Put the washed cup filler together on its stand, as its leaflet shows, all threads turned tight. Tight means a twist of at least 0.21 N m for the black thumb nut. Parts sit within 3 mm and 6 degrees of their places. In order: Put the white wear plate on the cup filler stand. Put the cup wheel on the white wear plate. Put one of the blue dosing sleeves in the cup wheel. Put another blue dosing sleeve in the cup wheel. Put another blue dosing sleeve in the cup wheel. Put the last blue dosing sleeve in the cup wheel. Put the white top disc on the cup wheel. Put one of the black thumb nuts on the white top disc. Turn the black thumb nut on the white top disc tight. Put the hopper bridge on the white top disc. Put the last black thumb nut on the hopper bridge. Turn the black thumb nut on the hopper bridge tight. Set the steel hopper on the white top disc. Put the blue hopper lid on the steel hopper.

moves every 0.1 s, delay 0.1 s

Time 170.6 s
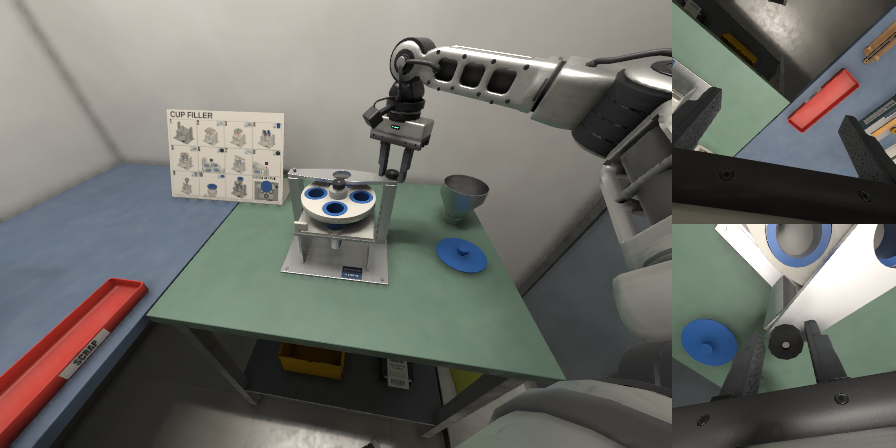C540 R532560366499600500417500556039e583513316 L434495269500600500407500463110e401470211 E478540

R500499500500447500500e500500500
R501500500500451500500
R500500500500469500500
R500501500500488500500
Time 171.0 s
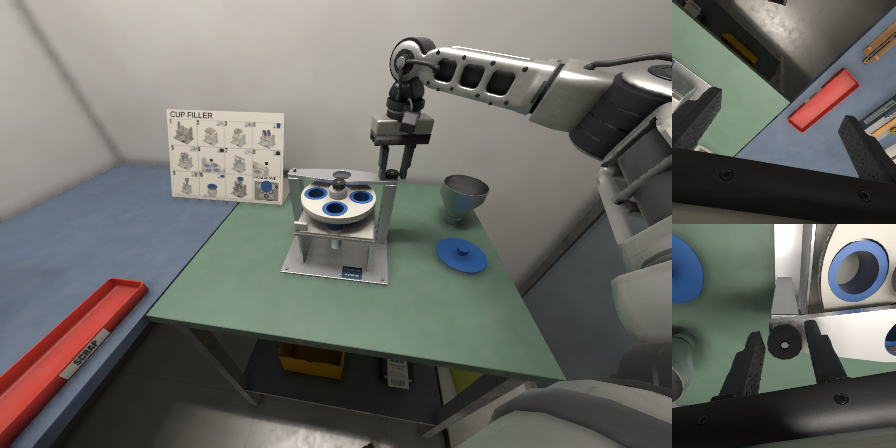C540 R532560366500600500402500482039e583514316 L434496269500600500407500463110e401470211 E478540

hold
R500500500500500500462
hold
hold
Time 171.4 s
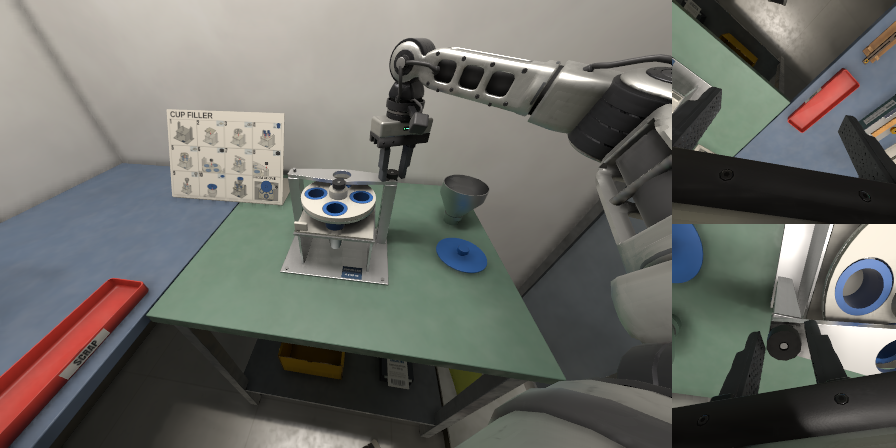C540 R532560366500600500404500472033e583514316 L434496269500600500407500463110e401470211 E478540

hold
R500500500500504500500
R500500500500523500500
R500500500500544500500
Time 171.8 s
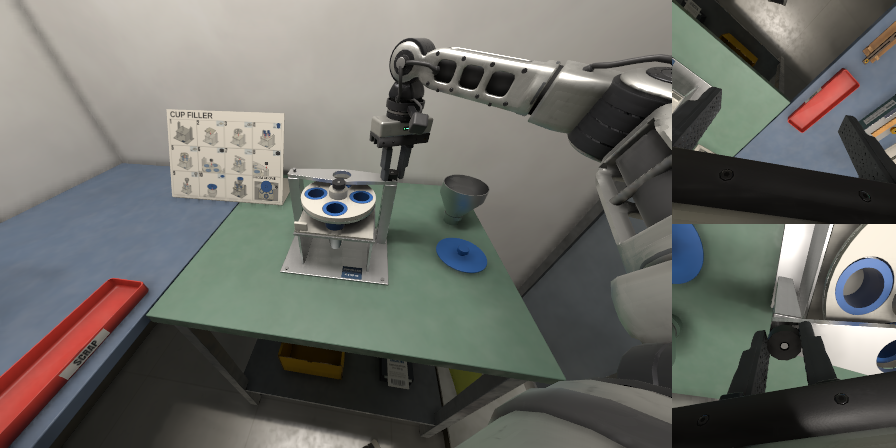C540 R532560366500600500404500474029e583514316 L434496269500600500407500463110e401470211 E478540

R500500500500554500500e500496499
R500500500500556500500
R500500500500557500500
R501500500500557500500
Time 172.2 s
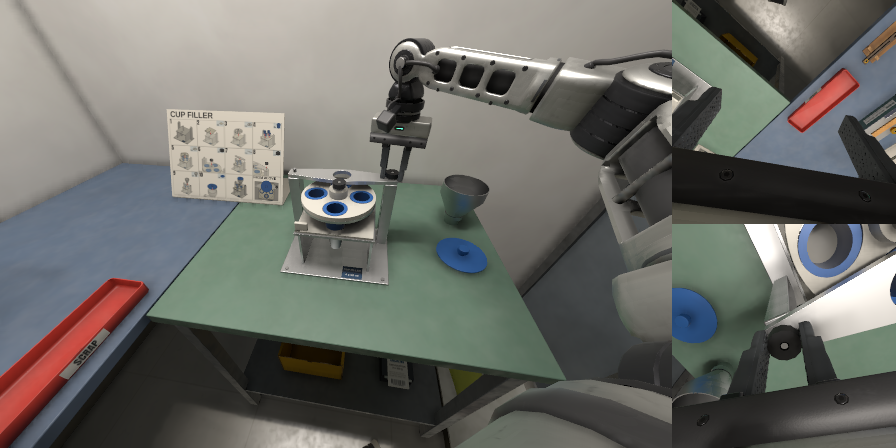C540 R532560366500600500410500544029e583513316 L434496269500600500407500463110e401470211 E478540

R501500500500556500500
R501500499500556500500e501495498
R502500499500557500500
R502500499500557500500
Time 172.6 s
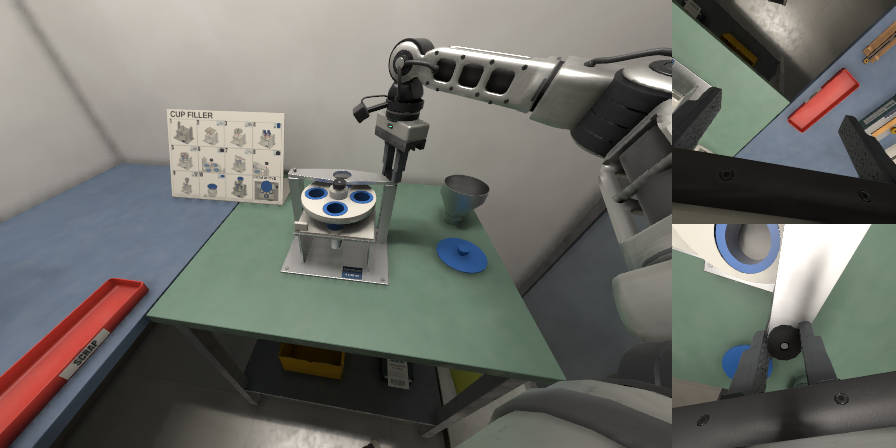C540 R531560366500600500472500596029e583512315 L434496269500600500407500463110e401470211 E478540

R502500498500556500500
R502500498500556500500
R502500497500557500500e501495498
R502500497500557500500
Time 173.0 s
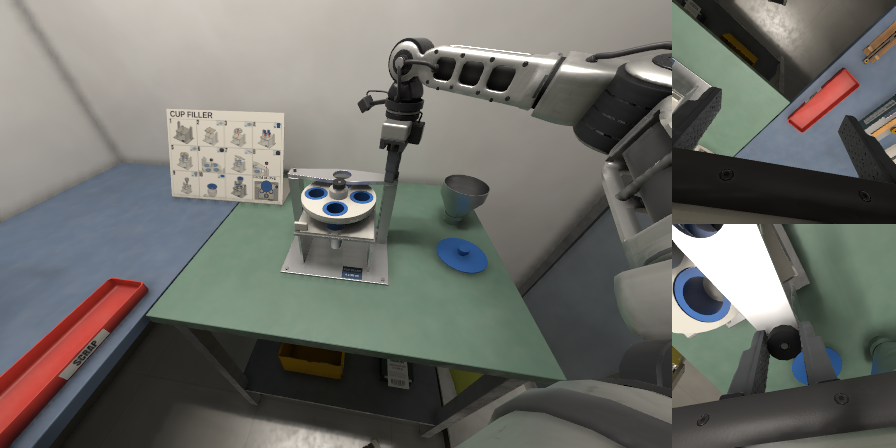C540 R531560366500600500552500586029e583512315 L434496269500600500407500463110e401470211 E478540

R501500497499556500500
R501500496499556500500
R501500496499557500500
R501500496499556501500e502496498
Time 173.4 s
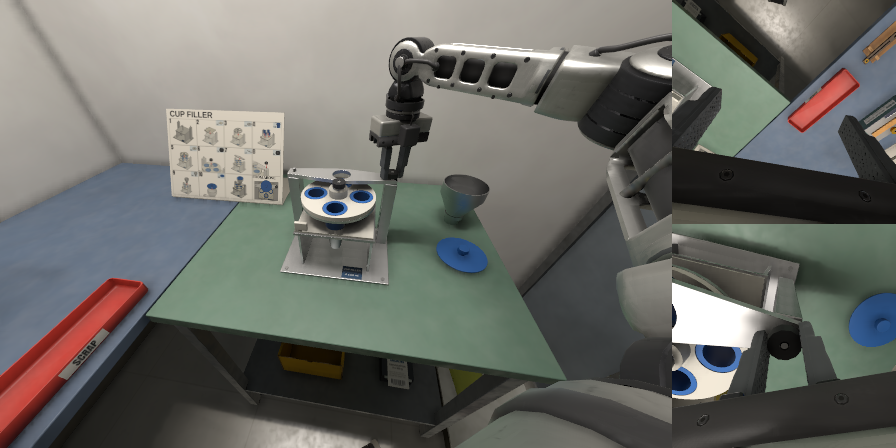C540 R532560366500600501598500520029e582510315 L434495269500600500407500463110e401470211 E478540

R500500496499556501500e501494498
R500500496499556501500e501495498
R499500496499557501500e500496499
R499500497499557501500
